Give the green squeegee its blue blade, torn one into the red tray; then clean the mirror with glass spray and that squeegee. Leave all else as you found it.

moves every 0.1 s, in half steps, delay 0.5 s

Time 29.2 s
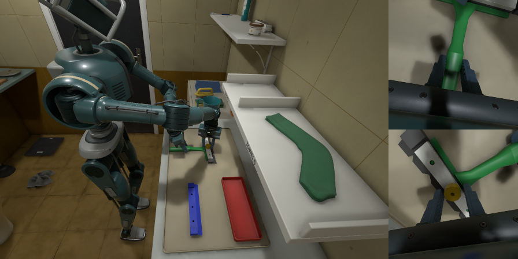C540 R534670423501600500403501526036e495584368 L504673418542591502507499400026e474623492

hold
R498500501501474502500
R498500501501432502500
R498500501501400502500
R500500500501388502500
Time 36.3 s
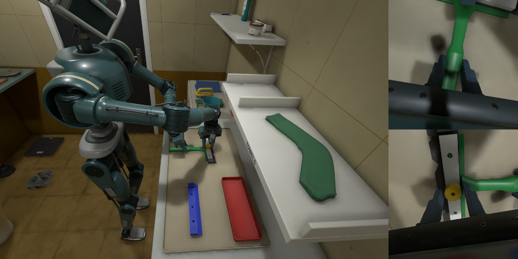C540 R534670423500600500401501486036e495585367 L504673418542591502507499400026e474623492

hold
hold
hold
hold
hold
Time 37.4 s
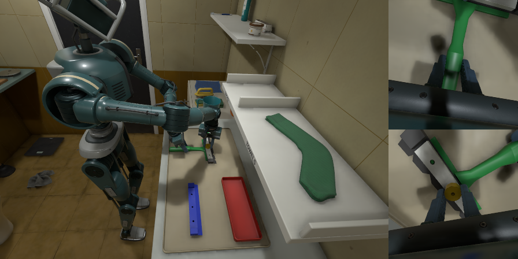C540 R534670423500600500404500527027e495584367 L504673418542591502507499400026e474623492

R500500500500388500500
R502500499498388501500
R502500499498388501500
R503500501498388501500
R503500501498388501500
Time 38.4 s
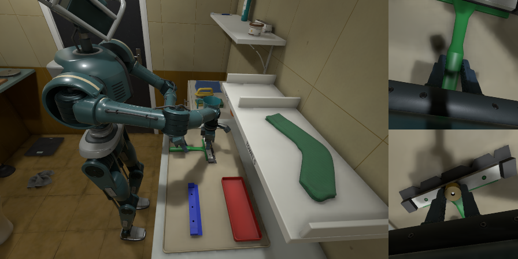C540 R534670423501600500503500400027e495587366 L504673418542591502508499400026e474623492

R500500504500388500500
R499500503500386500500
R499500503498388501500
R499500503498388501500
R499500503500388500500
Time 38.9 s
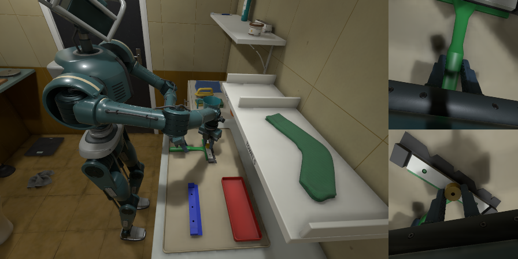C540 R534670423500600500587500451027e495587366 L504673418542591503508499400026e474623492

R497500503501386502500
R496500501499388503500
R496500501498388501500
R498500501499388503500
R498502501499386503500
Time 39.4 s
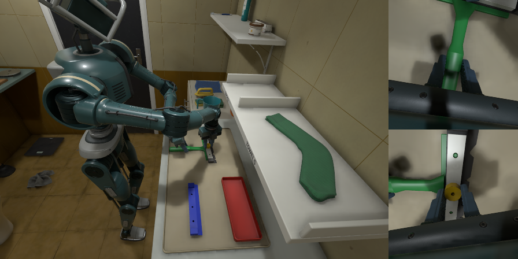C540 R535670423501600500587499549027e495588365 L504673418542591503508499400026e474623492

R498502501498388501500
R498502501498388501500
R497502499498414501500
R499502498498456501500
hold
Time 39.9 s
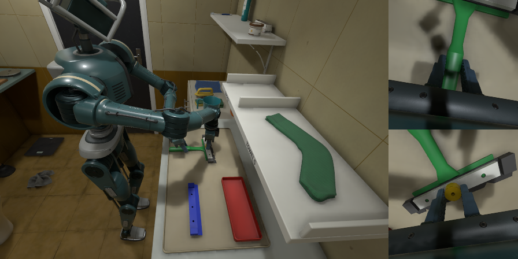C540 R535670423501600500503500600027e495589365 L504673418542591503508499400026e474623492

hold
hold
R499502498498500501510
hold
R500500500
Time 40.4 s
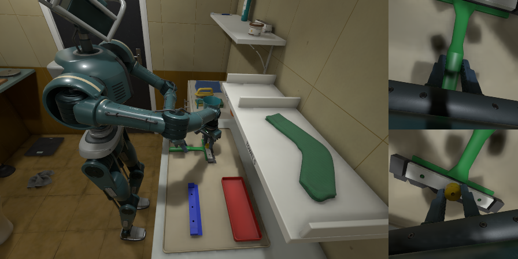C540 R534670423501600501430500571027e494590365 L504673418542591503508499400026e474623492

hold
R500498500500526500500
R500500500499570498500e501492502
R500500500499600498500
R501500502500610500500
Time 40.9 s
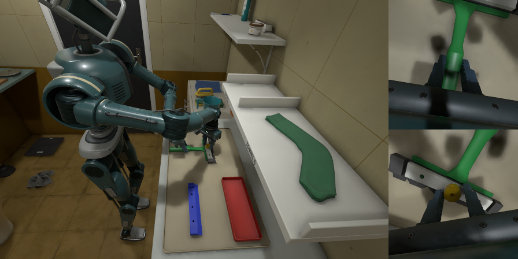C540 R534670423500600500429500571037e494590365 L504673417542591502507499400026e474623492

R501498502502612499500
R500500500502612499500
R500500500502612499500
R500500500500612500500e501494504
R500500500500612500500
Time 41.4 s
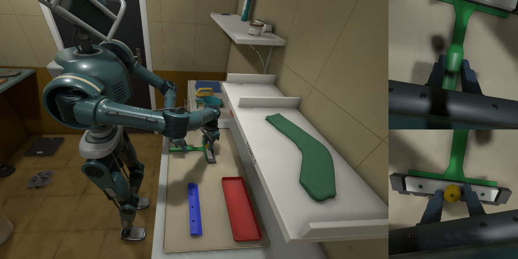C540 R534670423501600499465501594037e495589365 L504673417542591502507499400026e474623492

R502500499499612498500
R500500500500612500500
R500500500500612500500
R500500500500614500500
R498502501499612498500
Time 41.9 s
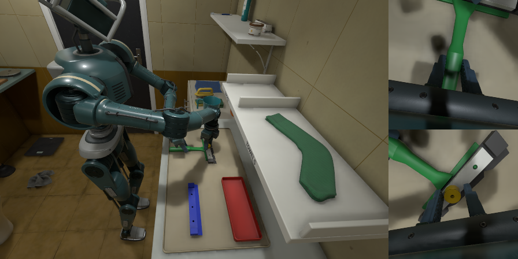C540 R534670423500600500562500579037e495589365 L504673417542591502507499400026e474623492

R498500501499612498500
R500500500501612497500e500488500
R502500499502610499500
R500500500500610500500
R500500500500614500500
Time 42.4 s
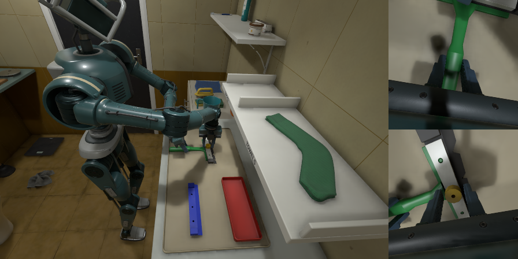C540 R534670423500600500599500487037e495588366 L504673418542591502507499400026e474623492

R500500500500612500500
R500500500500610500500
R500500500499612498500
R500498500499614498500
R500500500500612500500
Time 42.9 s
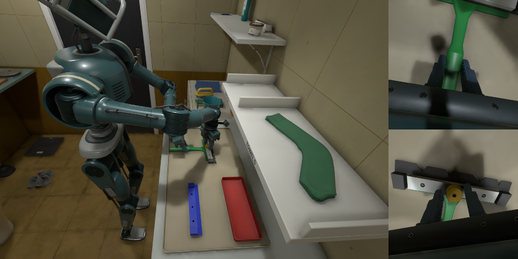C540 R534670423500600500540500408037e495587366 L504673417542591502507499400026e474623492

R500500500500612500500e502492506
R500500500500610500500
R500500500499610498500
R499500498499612498500
R500500500502588499500
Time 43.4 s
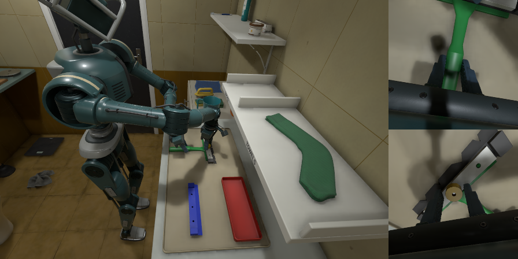C540 R534670423501600500442500418037e495586366 L504673417542591502507499400026e474623492

R500500500502544499500
hold
hold
R500500500500500500463
hold
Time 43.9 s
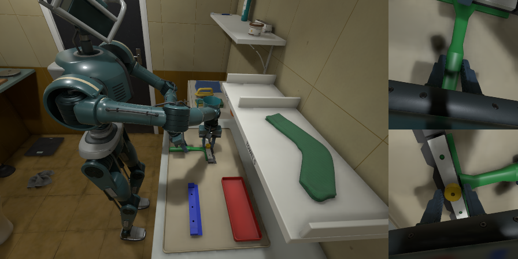C540 R534670423501600499400501507037e495585367 L504673418542591502507499400026e474624492

hold
hold
hold
hold
R498500501499474503500
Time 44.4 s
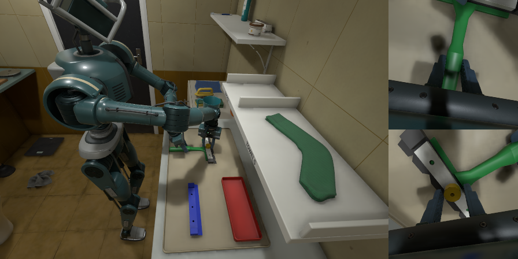C540 R534670423501600500404501527034e495584367 L504673418542591502507499400026e474624492

R498500501499432503500
R500500500500400500500
R500500500500390500500
R500500500499388503500
R500500500499388503500
R500500500500386500500
